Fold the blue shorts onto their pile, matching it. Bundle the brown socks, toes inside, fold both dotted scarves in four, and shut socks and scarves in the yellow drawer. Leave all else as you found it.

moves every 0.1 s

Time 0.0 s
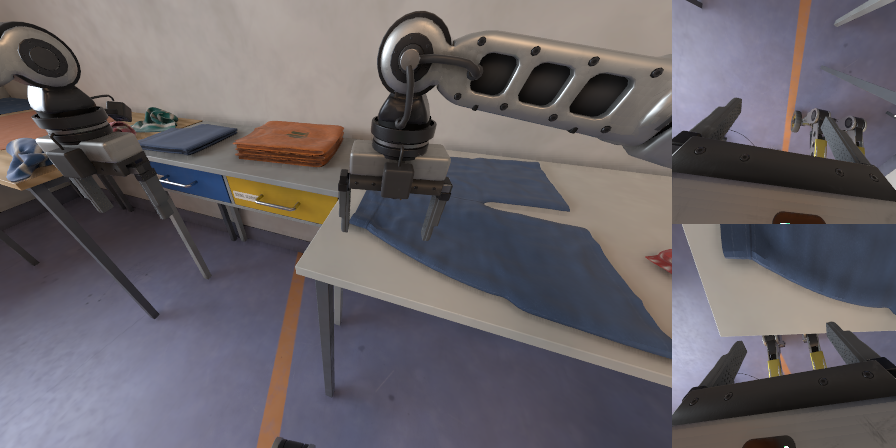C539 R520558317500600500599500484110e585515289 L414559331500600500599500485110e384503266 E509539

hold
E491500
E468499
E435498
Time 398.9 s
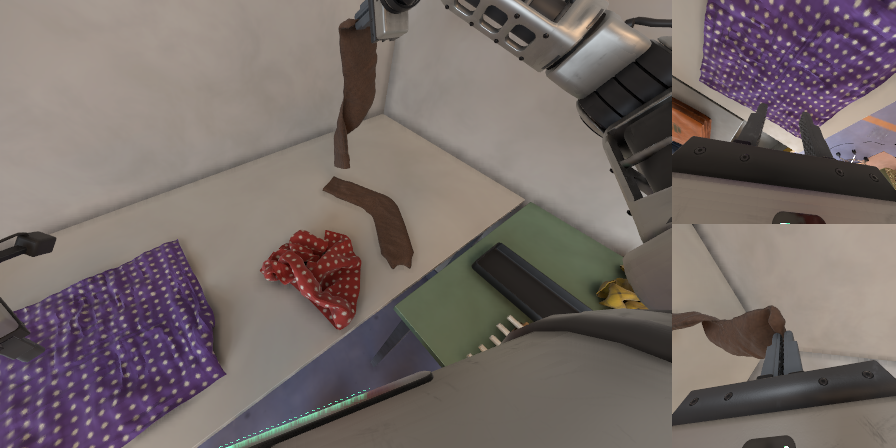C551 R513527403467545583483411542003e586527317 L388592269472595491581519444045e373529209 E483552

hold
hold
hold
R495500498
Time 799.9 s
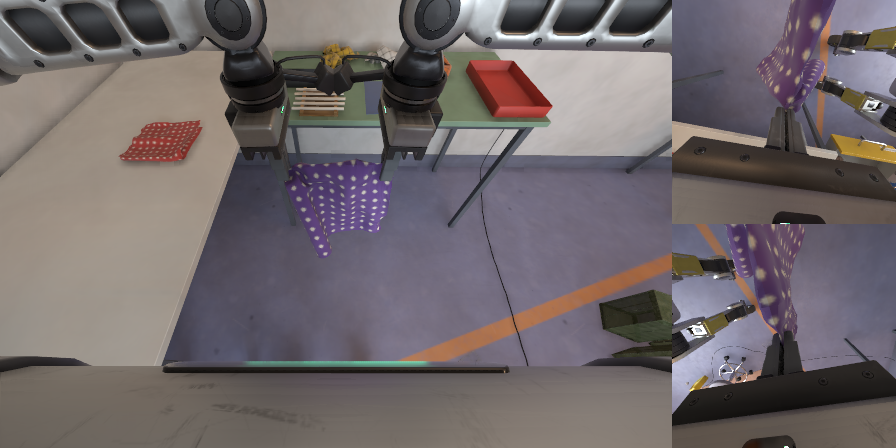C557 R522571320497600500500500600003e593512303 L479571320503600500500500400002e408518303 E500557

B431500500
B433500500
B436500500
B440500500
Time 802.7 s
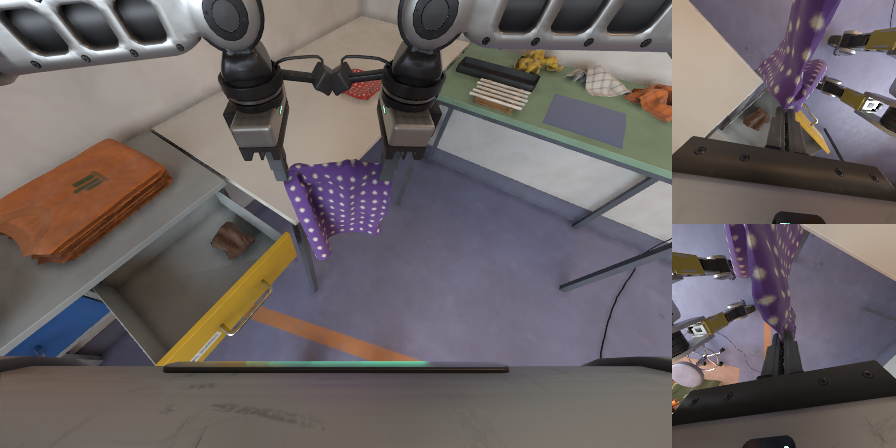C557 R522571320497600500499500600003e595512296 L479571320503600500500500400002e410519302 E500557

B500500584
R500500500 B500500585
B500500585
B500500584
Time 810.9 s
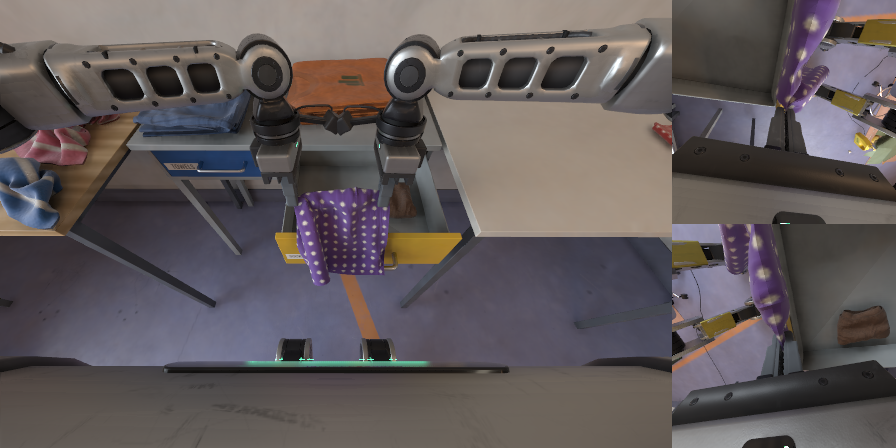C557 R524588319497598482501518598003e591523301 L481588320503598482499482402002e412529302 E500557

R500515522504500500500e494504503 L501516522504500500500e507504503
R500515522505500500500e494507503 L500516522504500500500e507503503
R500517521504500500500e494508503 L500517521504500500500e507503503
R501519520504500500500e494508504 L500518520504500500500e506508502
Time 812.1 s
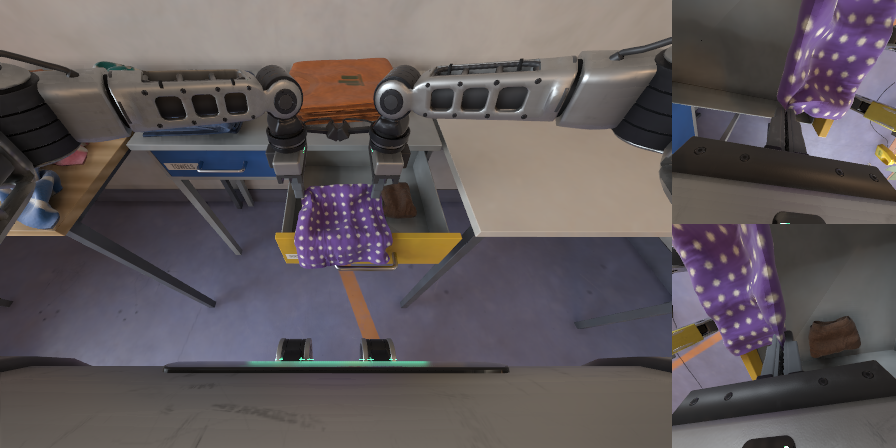C557 R524601335497600492500508600003e585529304 L481602335503600492500492400002e418534304 E500557

hold
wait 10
R500502503501500500500 L500502503501500500500
R500504506502500500500 L500505506502500500500
R500508510503500500500 L500508510503500500500
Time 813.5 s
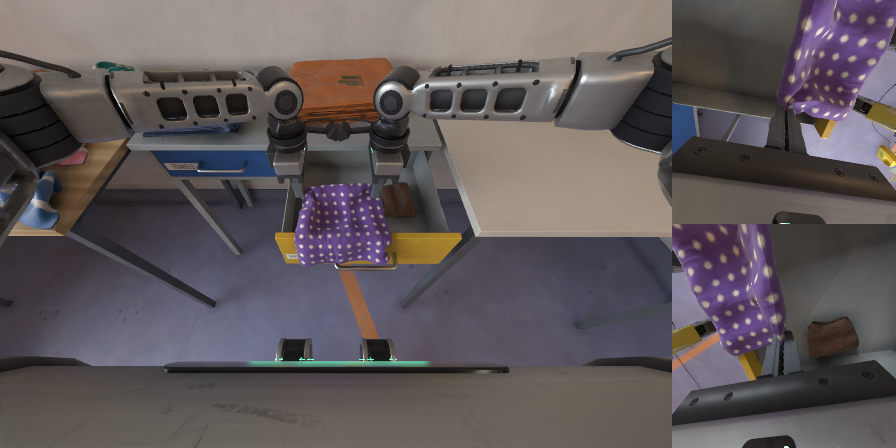C557 R524602336497600494501507600003e585529304 L481603336503600493500493400002e418534304 E500557

R500510514504500500500 L500510514504500500500
R500512516505500500500 L500512516505500500500
R500513517506499500500 L500513517506500500500
R500514517506500500500 L500513517506500500500
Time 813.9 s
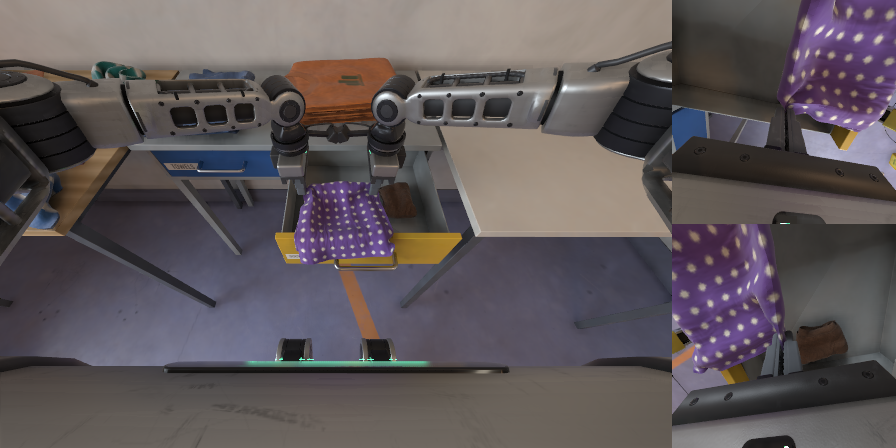C557 R524607343497600500500500600003e583532305 L481608343503600500499500400002e421537304 E500557

R500514517506500500500 L500514517506500500500
R500514516506500500500 L500515516506500500500
R500514516506500500500 L500514515506500500500
R501514515506500500500 L500514515505500500500
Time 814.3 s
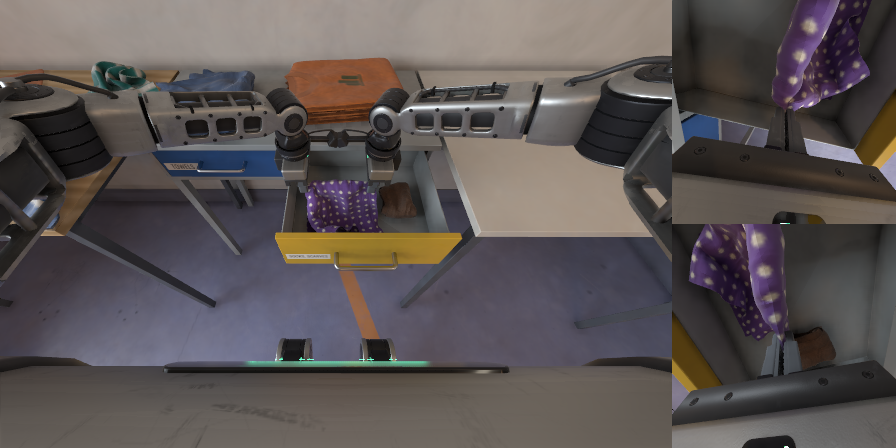C557 R524614350498600509501491600003e580535305 L481614350503600509499509400002e423540305 E500557

R501514515506500500500 L500515515505500499500
R500515514506500500500 L500515514506500499500
R499515514506500500500 L500515514506500500500
R500516513506500500500e493506501 L500515514506500500500
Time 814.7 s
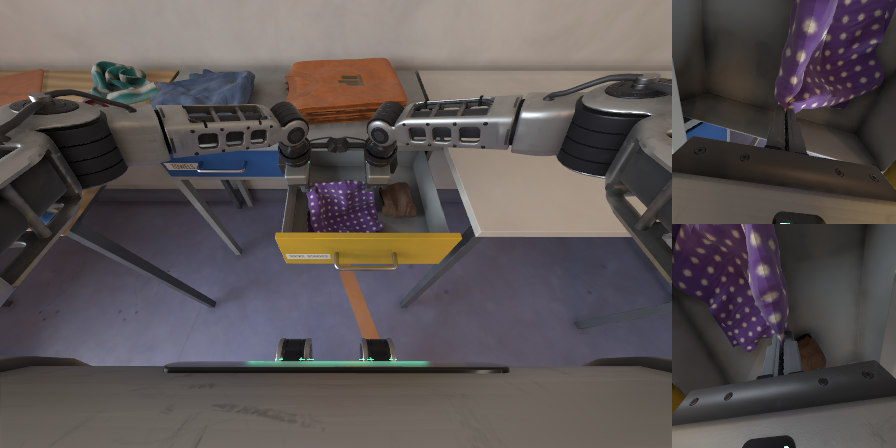C557 R524619355498599516501484599003e578539305 L481619355503599515500516401002e425544305 E500557

R501516513506500500500 L500516513506500500500
R500515513506500500500 L500516512505500500500e507505500
R500515512505500500500 L500515511505500500500
R500514510505500500500 L500514510505500500500
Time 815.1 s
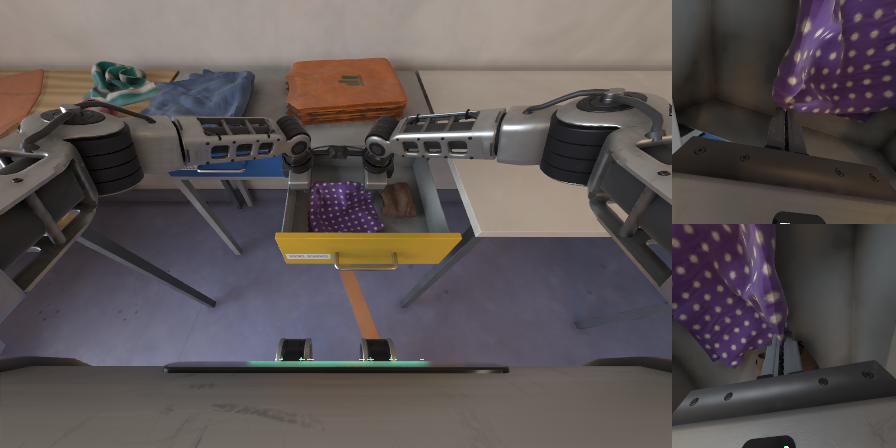C557 R524627362498597525501475597003e575543305 L481627362503597524499524403002e429546305 E500557

R500513509505500500500 L500514508505500500500
R500513507504500500500 L501513508504500500500
R500512506503500500500 L500512507503500500500
R500511506503500500500 L499511506503500500500
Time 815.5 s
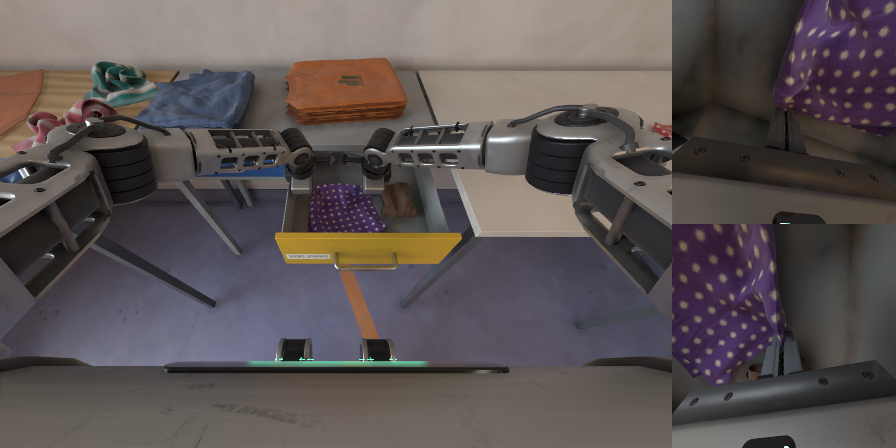C557 R524632365498595530501470595003e572546305 L481633365503595530499530405002e431550304 E500557

R500510506503500500500 L500510505503500500500
R500509505 L501509504502500500500
R500508503502500500500 L500507503502500500500
R500505502 L500505502
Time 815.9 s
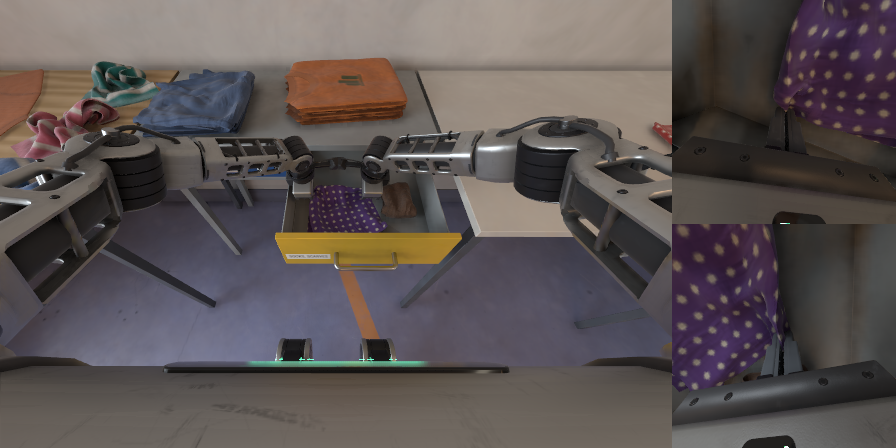C557 R524636367498594534501466594003e570549304 L481637367503594533499533406002e433553304 E500557

R501503501 L499503502501499500500
R500501501501500500500 L500502501
hold
hold
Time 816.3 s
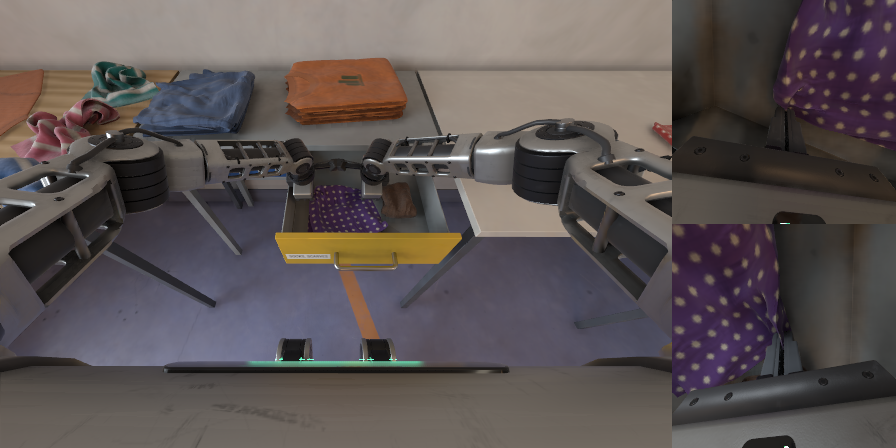C557 R524637367498594535501465594003e570550304 L481638367503594534500534406002e434553303 E500557

hold
R501501500500500500510 L500500500500500500505
R501501500500500500504
R500500500 L500500500500500500511
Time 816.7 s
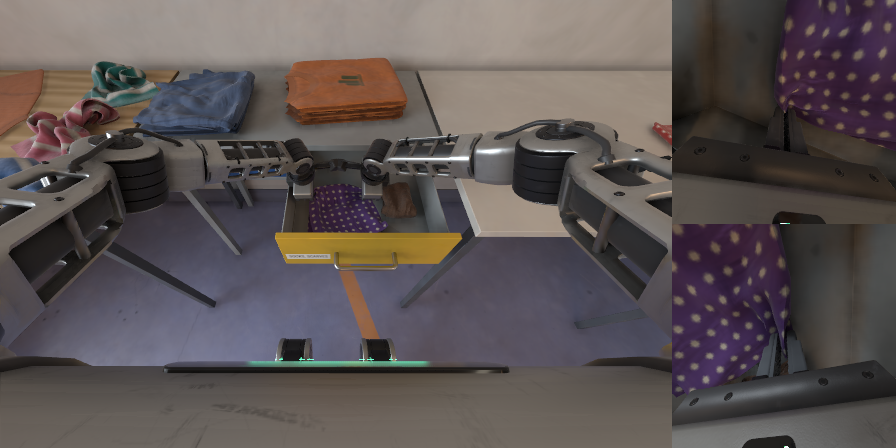C557 R524637367498594535501465594004e570550304 L481638367503594534500534406004e434553303 E500557

R500500500500500500509
R500500501 L500500501
hold
R499500500500500500512 L500499500500500500511
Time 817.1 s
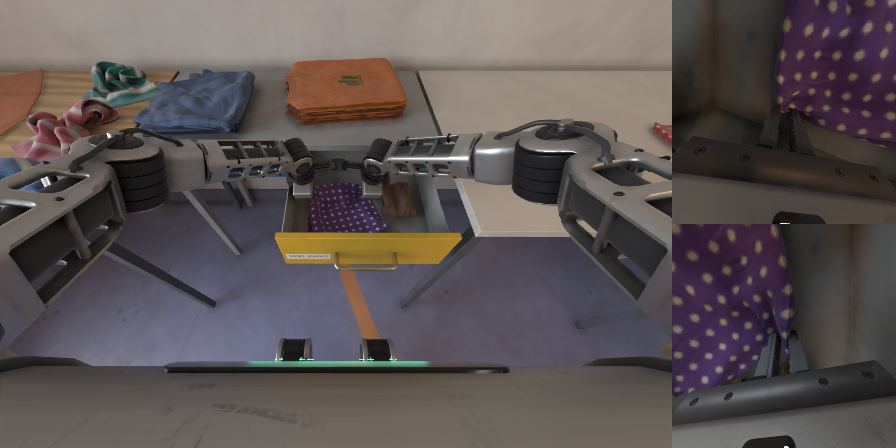C557 R524637368498594535501465594013e570550304 L481638368503594534500534406014e434553303 E500557

hold
R500499500
hold
hold
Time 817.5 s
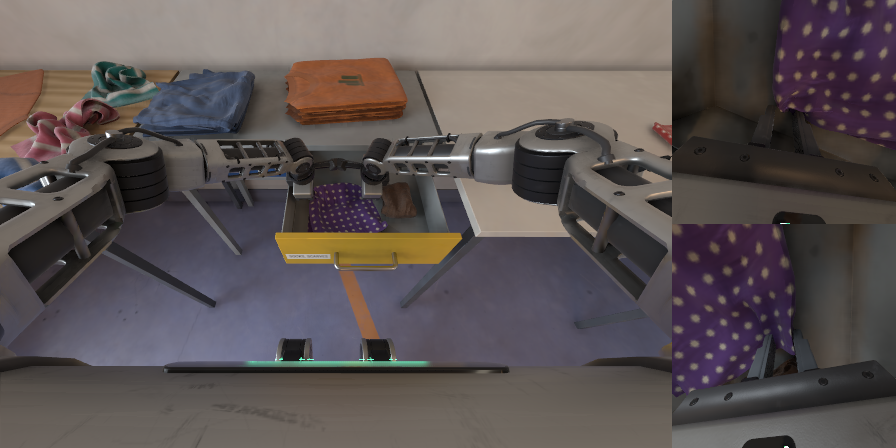C557 R524637368498594535501465594025e570550304 L481637368503594534500534406025e434553303 E500557

hold
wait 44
R500500499499500500505 L500499500500500500506
R500498499 L500498500
R500495498 L500495499
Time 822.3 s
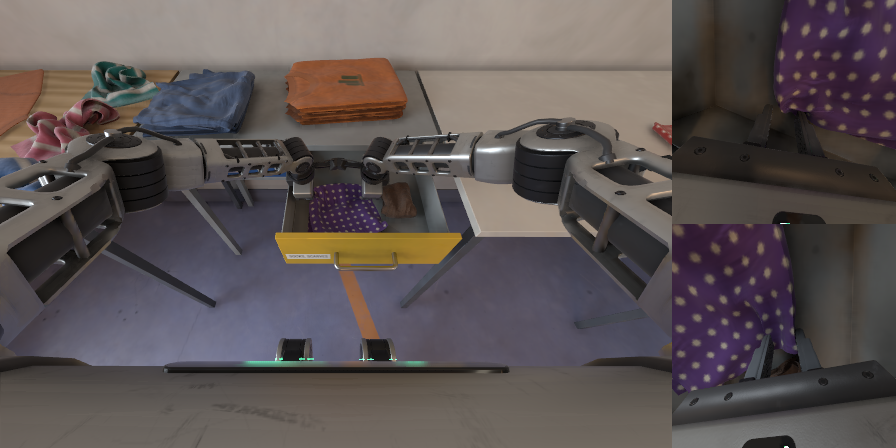C557 R524636367498594534501466594030e570550304 L481637367503594534500534406031e434553304 E500557

R500490497 L500490497499500500500
R500485496499500500503 L500485495
R500481494e508485503 L500482494499500500500
R500480493498500500500 L500480493498500500503
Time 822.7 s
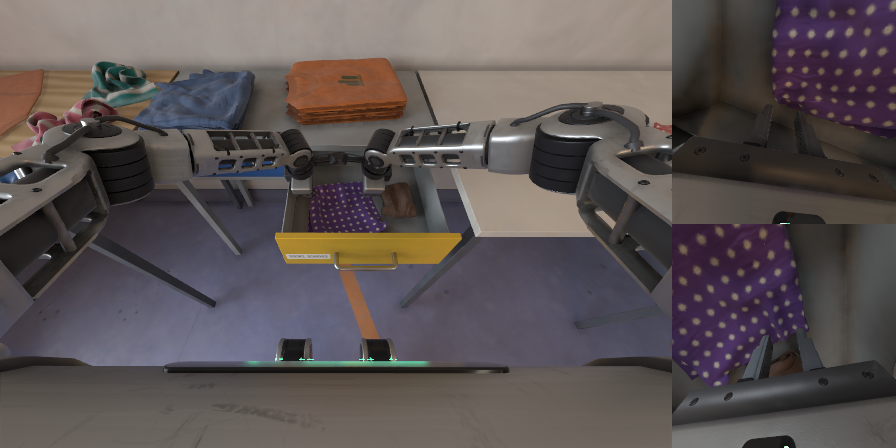C557 R524631365498594533501467594033e573545305 L481631365503594533500533406031e430550304 E500557

R500479493 L500479493
R500479492498500500503 L500479492498501500504
R501479491497500500500 L499479492496500500500e492485502
R501479491495500500500 L498479491495500500500
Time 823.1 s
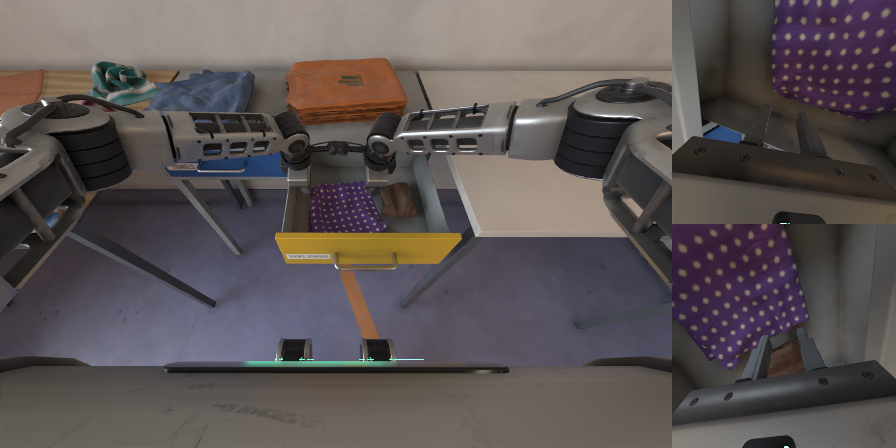C557 R524622362498595530501470595036e578539305 L481622362503596529500529404036e426544305 E500557

R503478490495500500500 L497477490495500500500
R504476490495500500504 L496476489496500500504
R505474489496500500500 L495475489496500500500
R505474488496500500500e511482498 L495473489495500500500
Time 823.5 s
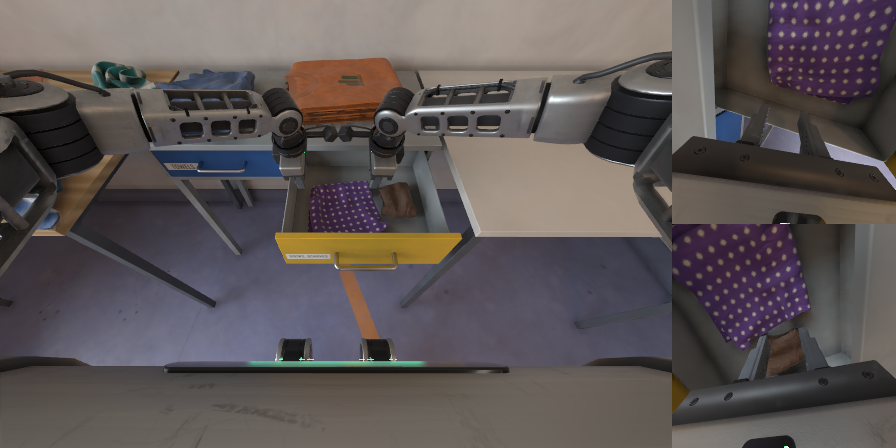C557 R526610357497597523501477597040e582534305 L479610357503597522500522403040e421538304 E500557

R506473488495500500500 L494472488495500500500
R507471488495500500504 L493471487495500500504
R507469487495500500500 L492470487496500500500e487481496
R508471487496500500500 L492471488496500500500
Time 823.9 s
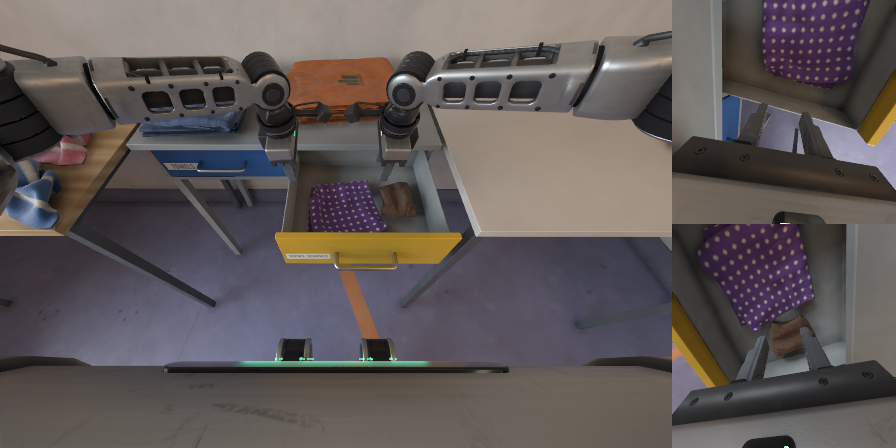C557 R529598352497599517501483599044e587526303 L476599352503599517500517401044e416531303 E500557

R507474488497500500500 L493474489496500500500
R505480490497500500500 L494480491497500500500
R504485494497500500500 L496485493498500500500
R502492496 L498491496
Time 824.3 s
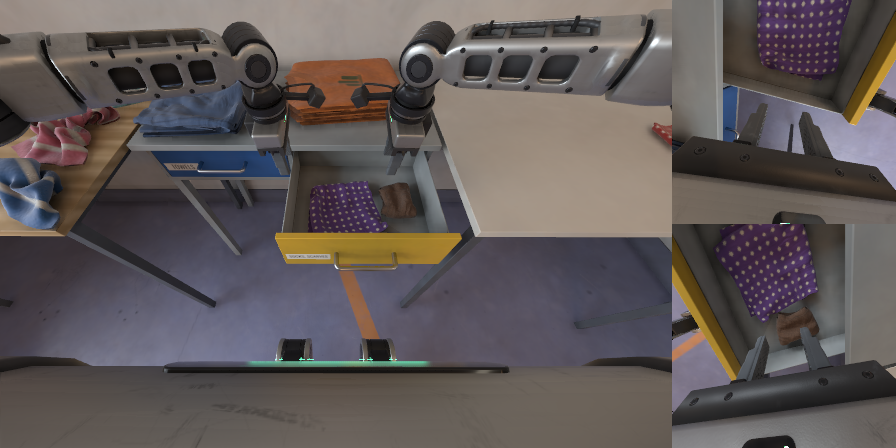C557 R531589348497599512501488599044e591522301 L474589348504599512500512401044e412527302 E500557

R501497499
hold
hold
R500500500
R500498500500499500503 L500498497499499500503
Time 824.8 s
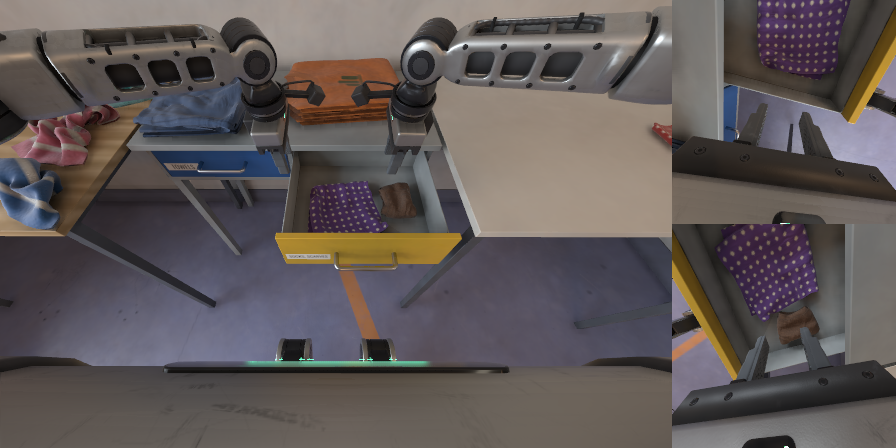C557 R531589347497599512501488599044e592521301 L474589348504599512500512401044e412527302 E500557

R500494500499497499500 L501494493499497500500
R500488501498494499504 L502488488498494500500
R499482502498490499500 L504482481498490499500
R499478502497488499506 L506478477497488498503
